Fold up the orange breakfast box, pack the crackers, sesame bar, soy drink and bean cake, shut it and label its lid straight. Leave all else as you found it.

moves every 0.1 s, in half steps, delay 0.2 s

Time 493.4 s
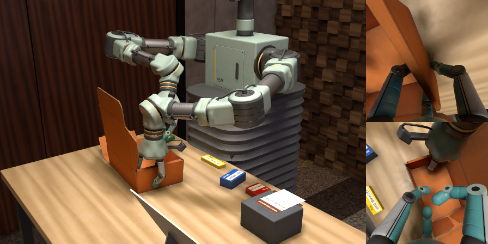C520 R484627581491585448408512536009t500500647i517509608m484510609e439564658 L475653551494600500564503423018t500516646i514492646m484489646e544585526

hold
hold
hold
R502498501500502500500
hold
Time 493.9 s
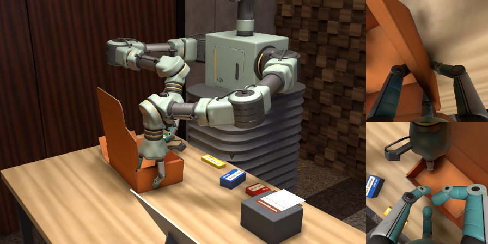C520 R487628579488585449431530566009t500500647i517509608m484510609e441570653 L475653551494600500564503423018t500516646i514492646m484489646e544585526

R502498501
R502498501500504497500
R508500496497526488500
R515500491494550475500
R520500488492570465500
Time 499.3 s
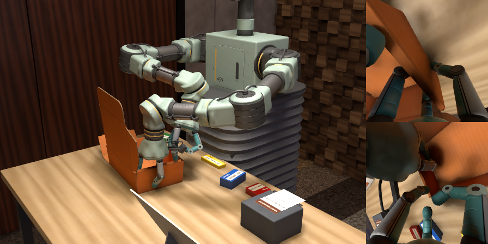C520 R494637562474585454543553573010t500499647i517509608m484510609e456572631 L475654551494600500556503417007t500515646i507495643m491494643e544586526

R499534504
Rt500503499
hold
hold
Rt500504500
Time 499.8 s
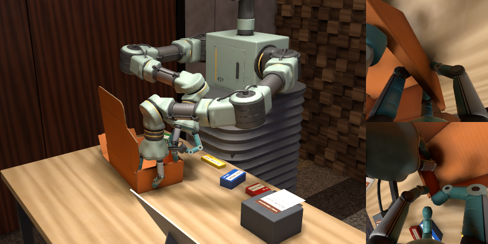C520 R494638562473584453543554573011t500498647i517509608m484510609e456572631 L475654551494600500556503417007t500515646i507495644m491493644e544586526

hold
hold
Rt500505499 Lt500489494i496509495m500504499
Rt500506499 Lt500495498i499504498m500502500
Lt500501500i501500500m499500500
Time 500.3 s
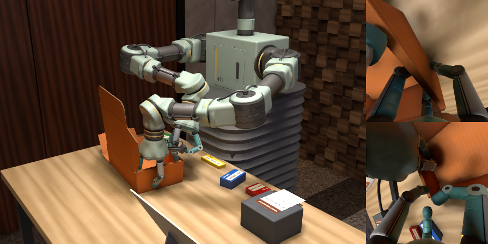C520 R494637562473584453543554573011t500498647i517509608m484510609e456572631 L475654551494600500556503417007t500515646i507495644m491493644e544586526

Rt500506499
Li501500500m499500500
R498528503t500506498
R498524503
R498518503t500505498
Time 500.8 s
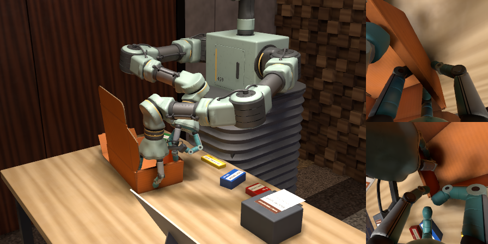C520 R494637562473584453543554573010t500499648i517509608m484510609e456572631 L475653551494600500556503417010t500518647i508494644m490493644e544586526

R499510504 Lt500497499
R499504504t500504498
R499496504
R501488506 Lt500497499
R504480508t500503498 Lt500499499i501499500m498499500
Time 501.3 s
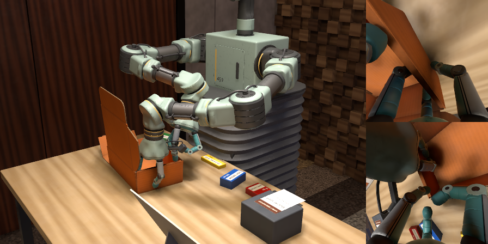C520 R494637562474585455543552573010t500501647i517509608m484510609e456572631 L475653551494600500556503417010t500517646i508494645m490493644e544586526

R506468512t500503498 L499498504t500510499i514493501m487494501
R505462517t500498500 L499498507t500513499i518491501m483492501
R503468515t500497501 L497498510t500512500m484493502
L497498510t500504501i507497501m494497502
Rt500498501 Lm500500501
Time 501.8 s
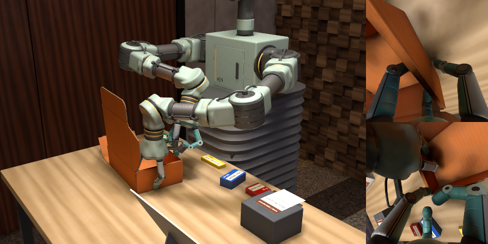C520 R494633563474586456543551574011t500503646i517509608m484510609e456569631 L475653551494600500556504417035t500526645i521488645m478487645e544586526

L498498506
hold
Li499500500
hold
hold
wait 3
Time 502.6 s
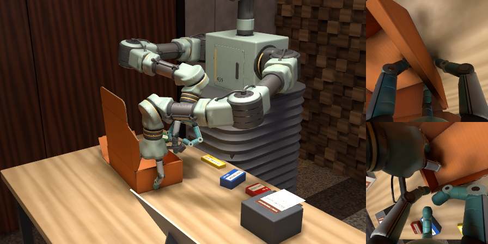C520 R494632564474586456543551574010t500500647i517509608m484510609e455567632 L474654552494600500556504417040t500528646i524486646m476486646e543586526

L499496504
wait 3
R500486526
R499476550
R491466572 L502488504
R485462583502496501500 L502478504
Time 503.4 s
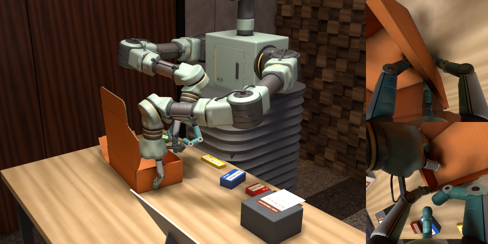C520 R494631565474586456543551574010t500500647i517509608m484510609e455567632 L474654552494600500556504417040t500528646i524486646m476486646e543586527

R469458590503492502500 L502458504
R457456596506486502500 L502444501
R444454599508482503500 L502428501
R437454601508480503500 L500420503
R433454603509480505500 L500414503
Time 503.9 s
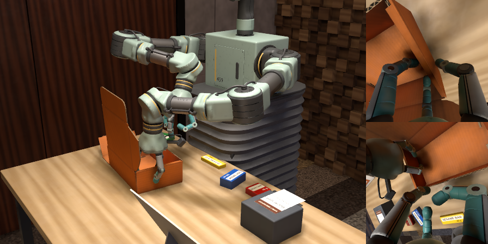C520 R489624581475586456539551577010t500500647i517509608m484510609e448561643 L474648552494600500556504417040t500528646i524486646m476486646e543583526

R433454603509480505500 L502416504
R433454603508480506500 L502438504
R437458598506480505500 L503462502
R455468572 L502484501
R475480541
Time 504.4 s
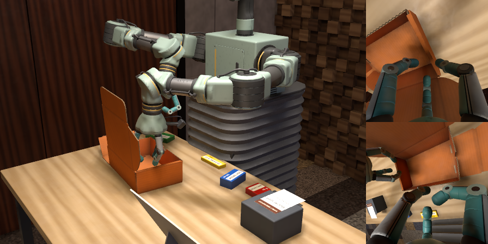C520 R476615601478588457527548584009t500500647i517509608m484510609e437554668 L474633552494600500556503417040t500528646i524486646m476486646e543572526

R492490517503496500500
hold
hold
hold
Rt500499500
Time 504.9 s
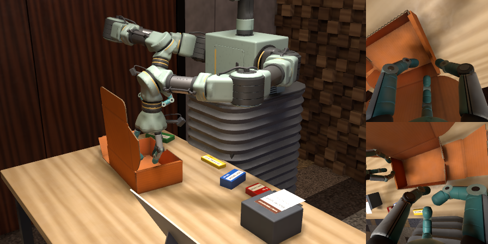C520 R472612608480588458522546586009t500500647i517509608m484510609e435552682 L474632552494600500556503417040t500528646i524486646m476486646e543571526

Rt500488504i503502511m497501510
Rt500464508i517510531m482509530
R502498501t500442506i540523538m460523538
Rt500437498i548528527m451528527
Rt500456494i535521510m465520510
Rt500473492i520512499m480511499
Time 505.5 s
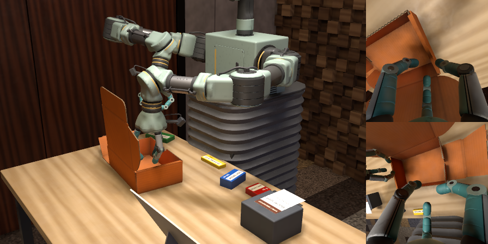C520 R472612608480588458522546586055t500467655i532518638m468518638e435552682 L474632552494600500556503417040t500528646i524486646m476486646e543571526

hold
hold
R485506506495512491500t500504499i498498499m503499499 L501494511503494502500t500496500i497502500m503502500
R470512512491524480500t500515500i490494500m510494500 L501490518505486504500t500495500m504502500
R458518518490536471500e484550572 L500488526506482505500i497502500m504502500
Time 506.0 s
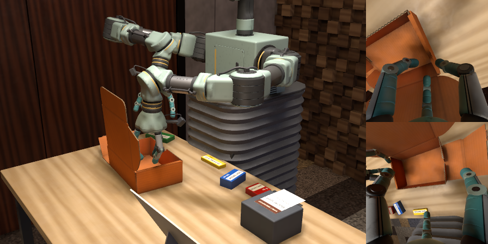C520 R472612608480588458522546586142t500419647i570541647m429541647e435552682 L474632552494600500556503417040t500528646i524486646m476486646e543571526

R454520519489540468500t500510500i491495500m509495500 L499490527506480505500t500495500i496502500m504502500
R455520521489542466500t500505499i491495499m509495499 L499494527508478503500t500495500m504503500
R457520522491544467500t500503500i491495500m509495500 L501496524508478503500i496502500m504503500
R459520523491544467500t500504500i491495500m509495500 L501500524509478502500t500495500i496502500m504503500
R463518524491546470500t500506500i490494500m510494500 L503504522507478501500t500495500i496502500m504502500
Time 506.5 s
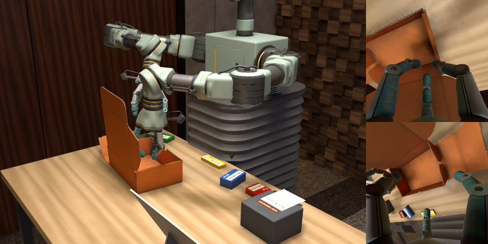C520 R465615610485589456543546578118t500434647i559534647m441534647e433561694 L474631556491600502563507423029t500522646i520488646m480488646e543570526

R464518525491546470500t500507500i490494500m510494500 L502508520507478501500i496502500m504502500
R467518525491546470500t500508500i490494500m510494500 L501512518507478498500t500495500i496502500m504502500
R469516526494546469500t500508500i490494500m510494500 L502514517507478498500t500495500i496502500m504502500
R470516528494546469500t500508500i490494500m510494500 L502516517505478497500i496503500m504503500
R473514527492546471500t500508500i489494500m511494500 L502516514505478497500t500495500i496503500m504503500
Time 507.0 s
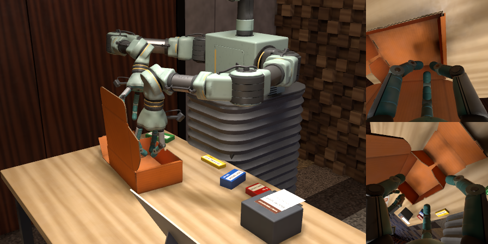C520 R457620615492588454576536554088t500444647i543525647m457525647e432570706 L474632561490599506575512435015t500514646i514491646m486492647e543571526

R475516528492546471500t500510500i489494500m511494500 L502518514505478497500t500495500i496503500m504503500
R476514527492548471500t500512500i489494500m511494500 L503518512505476497500t500495500i496502500m505502500
R476514527494548472500t500512500i489494500m511494500 L503520512507476495500t500496500i496502500m505502500
R478514528494548472500t500512500i491495500m509495500 L501520511505478494500i495503500m505503500
R479514529494548472500t500512500i495497500m505497500e514516544 L501522511505478494500t500499500i497502500m503502499
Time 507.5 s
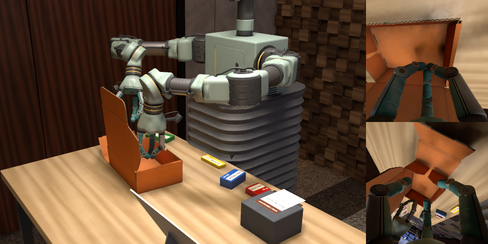C520 R452623620495587452593522529059t500456647i529517647m471517647e434577716 L473636563491599508583512446003t500507647i509495647m491495647e541572527

R480514528492546471500t500512500i496498500m503498500 L500522513505478494500t500494497i494504497m507505496
R482516529492546471500t500503499i494496498m506496498 L502522514505478494500t500494497m507504496
R483514528492546471500t500511496i484490492m516490492 L500522513505478494500
R485516529491548473500t500502499i498499499m503499499 L500522513505478494500m507504496
R485514529491548473500t500509497i492496496m508496496 L500520513505478494500
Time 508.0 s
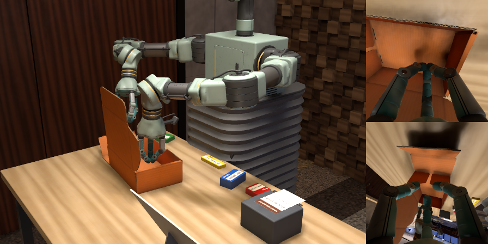C520 R447626625496586449600503497031t500475647i519511647m480511647e437581725 L473640566494599511591510460000t500506648i507496648m493496648e539574528

R488516528491546473500t500498502i509505504m491505504 L500518513505478494500
R486516527491546470500t500499502i507504503m493504503 L499516514505478494500
R487516526491544470500 L499516514505478494500
R488516524489544468500 L498516516505478494500m506504496
R488516524489544468500 L498514516505478494500
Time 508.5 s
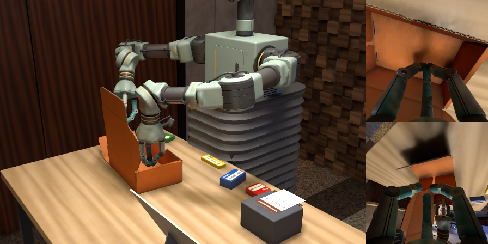C520 R443630631496584446591481464021t500479646i515509645m485509645e441584733 L473645569497599514597507475000t500506647i507496647m494496648e537575529

R488518524488544467500 L495512519505478494500t500495497
R488518524488544467500 L494508521507478495500
R490520523488542467500 L494506523507478495500i495503497m506503497
R488520521487542464500 L494504523507478498500
R489522520487540464500 L493500525507478498500
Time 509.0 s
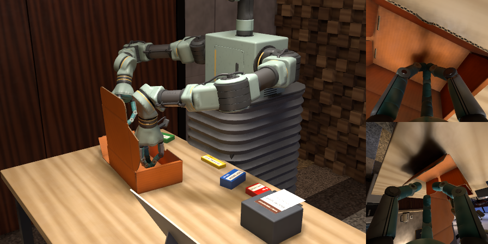C520 R441634636497580441570460442026t500478647i518510647m482510647e446587741 L472648572499599517599503490000t500506647i507496647m494496648e534576531

R491520518487538464500 L493498525507480498500
R494514513490526474500 L495496519507486498500t500496498
hold
hold
Li495502497
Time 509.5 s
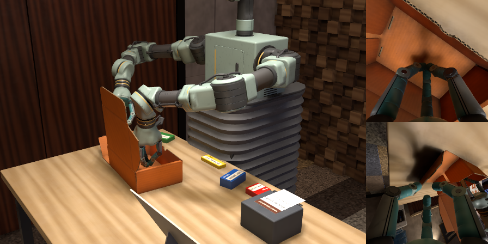C520 R438638639499576435542441431026t500478647i518510647m482510647e450588747 L470649577499598521600501504000t500506647i507496647m494496648e532577533

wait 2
R503498500
hold
R504498498 L504498498
R505498497
Lm505502496
L504498498
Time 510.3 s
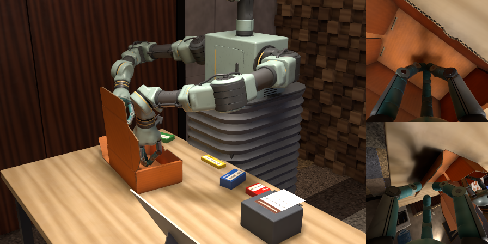C520 R438639640499575434539439431026t500478647i518510647m482510647e451588748 L470649578498598522600500506000t500506647i507495647m494495648e532577533

Lt500497498m505502497
hold
Lt500497498
L503500500
L503516500
L504534498
L504542498
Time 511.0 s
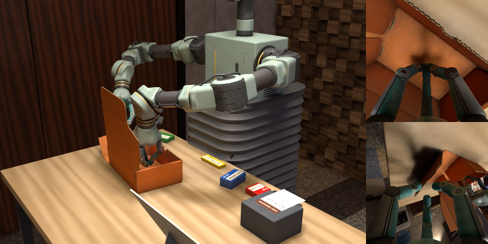C520 R438639639499575434539439431026t500478647i518510647m482510647e450588747 L470649577498598522600500506000t500506647i507495647m493495647e532577533

R502500497t500504500i497498500m503498500 L504542498
R506510492t500504499i495497498m505497498 L504538498
R510520485498500499500t500503500i497499500m503499500 L503532500500500500500
R515530478t500505498i494497497m506496497e488516480 L503526500505500491500
R514534476497500498500t500499501i501501501m499501501 L501526498509500482500t500491495i488507493m511506494
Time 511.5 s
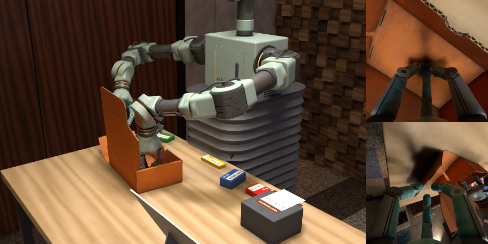C520 R438640639499575434539439431019t500482646i515509646m485509646e450588747 L470656577498598522600501506000t500506647i507495647m494496646e532582533

R513538474t500499501m499501501 L500526497514500473500t500485492i481511487m518511488
R513536474497500498500t500502501i500500502m501500502 L498526496516500470500t500483490i479512485m520512486
R511526480t500505500i497498501m503498501 L497526498516500470500m520512486
Rt500506500m504497500 L498526499515500471500
Rt500505500i495497500m505497500 L501526498512500479500t500482491m520512487
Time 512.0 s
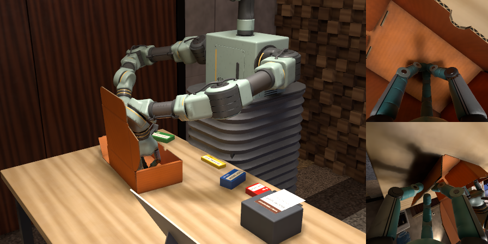C520 R441646634500574432538437432017t500484647i515509647m486508647e448592743 L469656576511595529599487506000t500506646i507497646m496496645e528583536

Rt500505500i495497500m505497500
Ri495497500m505497500 Lt500481490i479510486
Rt500500499m506496499
Rt500505498i495497497m505496497
Rt500511494i488493492m511492492
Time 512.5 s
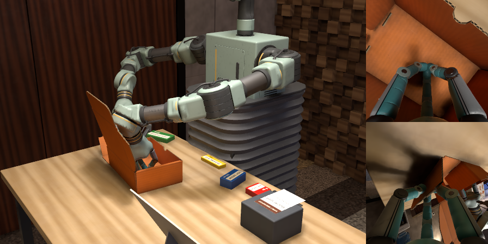C520 R441648633500573432538437432005t500489648i509506648m492506648e448593742 L469656576520591535597477505000t500507647i507498646m496498645e523585541

Rt500518491i483489487m517489487
Rt500518490i482488487m518488486
Ri483488487
R500498500
Rm517487487
hold
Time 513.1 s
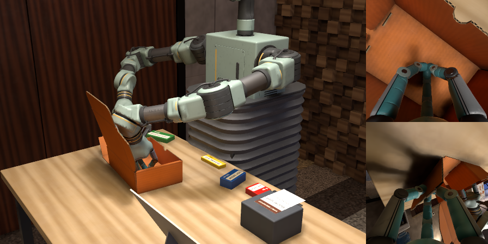C520 R441648633500573432538437432000t500491646i506505646m494505646e448594742 L469656576521591535597476505000t500507647i507498646m496498645e523585541

hold
R500498497
R502490494505500504500
R507470485515500510500i484487488
R513448474528500517500
R517434465535500520500
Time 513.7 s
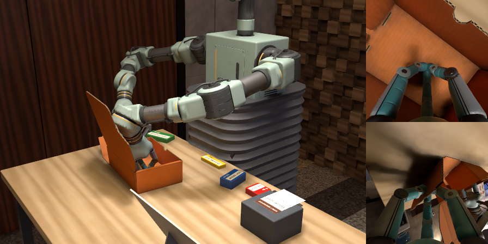C520 R441648633500574432538437432000t500491646i506504646m494504646e448593742 L469656576521591535597476505000t500507647i507498646m496498645e523585541

R521430458539500521500
R525432453539500521500m516486487
R527436447538502523500
R529442444538502523500
R533448439540500524500
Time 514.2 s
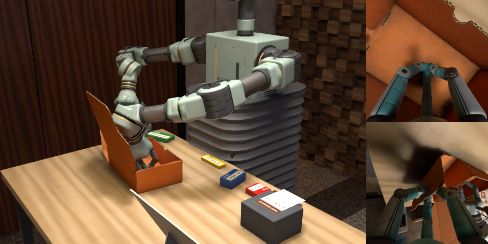C520 R444638628491586449545458421000t500491647i506504646m495504646e439590726 L469656576521591535597476505000t500507647i507498646m496498645e523585541

R534454435540500524500e472418324
R536460432540500524500
R539468429538500523500i484486487m515485487
R540476427538500523500
R539484429538500523500
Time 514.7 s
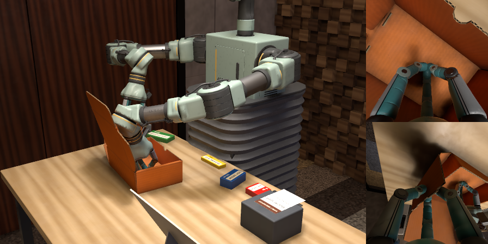C520 R450629617478594473549487414000t500491646i506504646m495505646e431578695 L469656576521591535597476505000t500507647i507498646m496498645e523585541

R532490441531500519500t500511495i490491493m510491493
R518494468515500510500t500502499i498498499m502498499
R498498499497500500500t500499500i501501500m499500500
R482500529480500489500t500498500i502501500m498501500
R471504549468500482500t500497499i503501499m497501499
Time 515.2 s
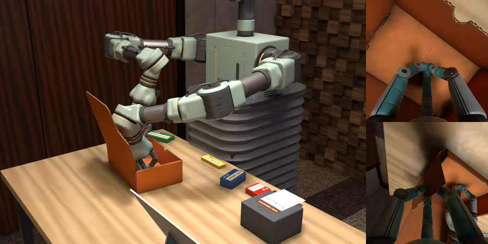C520 R456626607466594494549512414000t500490647i507504646m495505646e436566666 L469656576520591535597476505000t500507647i507498646m496498645e523585541

R467508558462500477500t500495499i505503499m493503499
R468510559457500476500m493503500
R471508556457500476500t500488499i511506500m487506500
R473496550457500476500t500490500i510506501m489505501
R475480544459500478500
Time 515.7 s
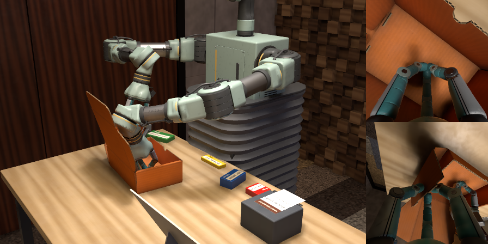C520 R452627613476594477549491413013t500484647i512507646m489508646e432575687 L469656576520591535597476505000t500507647i507498646m496498645e523585541

R476466540462500477500t500496500i505503500m495502500
R478464541465500477500t500490500i510506500m490505500
R473472547464498474500t500486500i514508500m487508500e543518629
R468488556464496471500e554516640
R463502560462494470500m493504500
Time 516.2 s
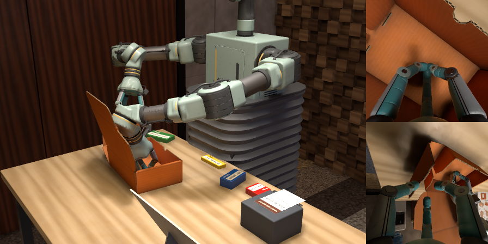C520 R448624622490587452545461420039t500471646i523514646m476514646e435585716 L469656576520591535597476505000t500507647i507498646m496498645e523585541

R461518556462492467500
R458528540464492469500i501500500
R458544518464494471500
R460556496466494475500
R461570479469496478500
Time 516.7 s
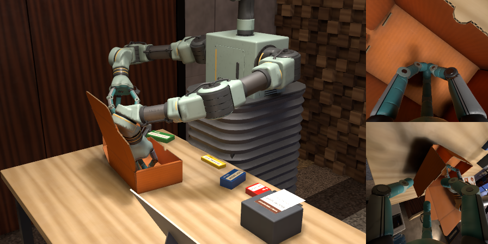C520 R442624632509573433537435434065t500460647i535521647m465520647e446588740 L469656576520591535597476505000t500507647i507498646m496498645e523585541

R466568473472496480500
R477548477
R488526486
R497508495497500498500
R500502497
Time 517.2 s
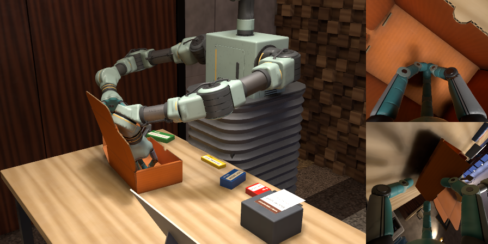C520 R435635629522556420528418450065t500460647i535520647m465520647e448597741 L469656576521591535597476505000t500507647i507498646m496498645e523585541

hold
hold
R511506483497500498500t500497500i503502500m497502500
R518512468495500496500t500496500m496502500
R525510456495500496500t500494500i505503500m495503500
